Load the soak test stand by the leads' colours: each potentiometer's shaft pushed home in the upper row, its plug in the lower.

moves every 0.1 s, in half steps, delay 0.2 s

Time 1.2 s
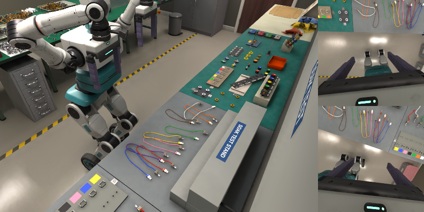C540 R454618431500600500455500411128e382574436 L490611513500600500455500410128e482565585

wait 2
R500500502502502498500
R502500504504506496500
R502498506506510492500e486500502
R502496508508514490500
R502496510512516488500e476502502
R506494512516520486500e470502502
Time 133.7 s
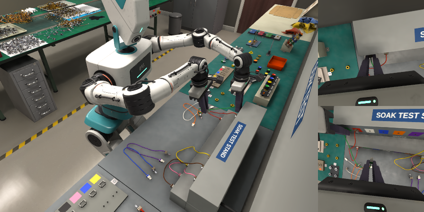C540 R561665439528595509443524421011e489601379 L608676452516598489441500419014e562611525

hold
L522496486
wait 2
L512498494496500496500
L502498500500500500514
L500500502
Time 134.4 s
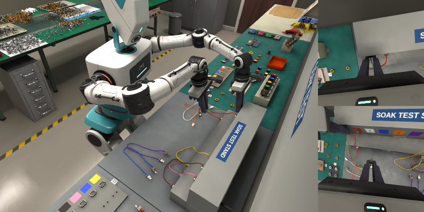C540 R561665439528595509443524421011e488601379 L608676452516598489441500419014e562612525

hold
hold
L500496502
L494474504
R502502502500500502500 L490452510e494470512
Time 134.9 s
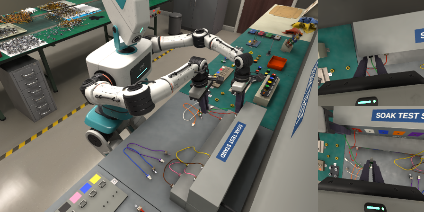C540 R561665438528596509443524421011e489601379 L609675452516598489441500419028e562611526

R514514508494500506500 L480448536498500504500e496466544
R530528518490500510500 L472454564496500506500
R546540528484500514500 L470468586492500508500
R554550530482498516500 L466480594492500510500
R554564530482500514500 L468486592492500510500
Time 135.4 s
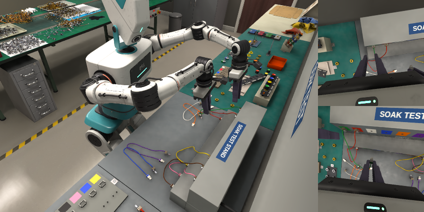C540 R567670442520598502442514420011e498603390 L603663465513598485441496419028e561605542

R546572524484500512500 L470488582492500508500
R528576514e530538552 L476490564494500506500e482504570
R512574504 L484494544498500506500
R506558496 L490498522500500504500
R506540494
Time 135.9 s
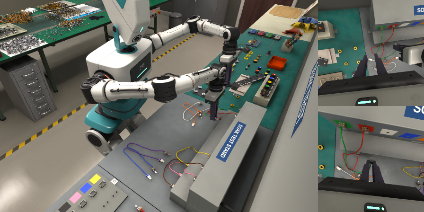C540 R577690447511599492441500419011e510614408 L596660485507598479442487420028e557607565

R502520498500500500500
R500506498
L500500500
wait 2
R504498498
R506498496500502500500
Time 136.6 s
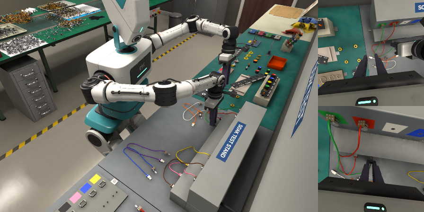C540 R577695447511599492442500419011e510617408 L595660486506598479442486420028e557607566

R506500496
R508500496
R512498490498500498500
R516496484496500496500
R528494468494500490500
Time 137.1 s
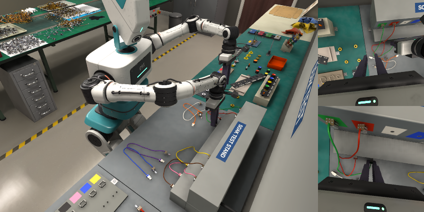C540 R579695446511599492441500419011e511618408 L595660486506598479442486420028e557607566

R540492456490500486500
R538490456490502486500
R540490456
hold
R538492454 L504504496
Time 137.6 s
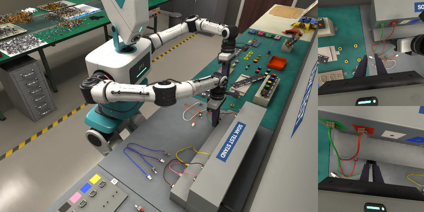C540 R580695445512599492442500418011e511618408 L595660487506598479442486420028e557607566

hold
R540492456
L504502498
hold
R536492458
